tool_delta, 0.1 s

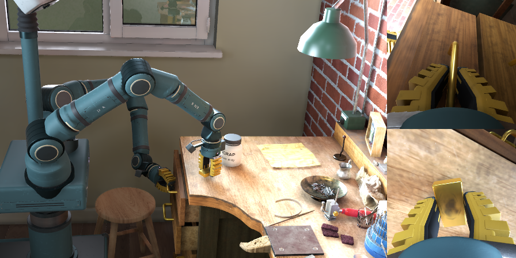R 98 900 1667, 0 100 0, -63 0 78, 33. L -44 1035 1778, 63 8 -77, -14 99 -1, 7. Camera 1075, 2 41 91, 100 -5 0

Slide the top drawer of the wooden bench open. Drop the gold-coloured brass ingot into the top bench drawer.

R505505479501501492492 L542507473500501500494
